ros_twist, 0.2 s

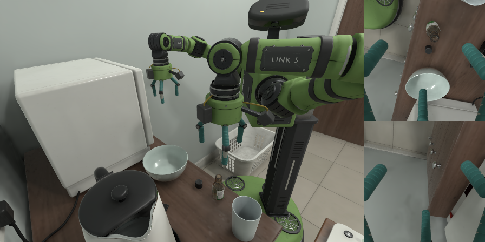R 484 43 984, 0 0 -100, 0 100 0, 102. L 278 400 979, 0 0 -100, 0 100 0, 102. Camera 331 785 1272, 10 -87 -48, -99 -8 -6

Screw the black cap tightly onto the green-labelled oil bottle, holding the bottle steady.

right_twist: {linear: {x: -0.094, y: 0.084, z: -0.025}, angular: {x: 0.54, y: 0.05, z: -0.70}}
right_gripper: {position: 0.062}
left_twist: {linear: {x: 0.039, y: -0.011, z: -0.022}, angular: {x: 0.00, y: 0.00, z: 0.61}}
left_gripper: {position: 0.062}
